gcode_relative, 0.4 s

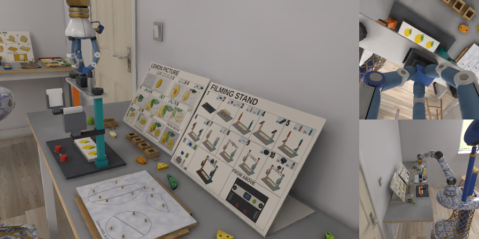R 422 -294 303, 0 -2 -100, 1 -100 2, 16, tips 0 -14 145, 16 9 145, -14 8 146. Base. Camera 167 -1270 476, 51 79 -33, 85 -53 4

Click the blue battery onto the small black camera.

G91 G1 X-1.4 Y0.3 Z-7.1 A-0.6 B-0.1 C-0.5 S1.5
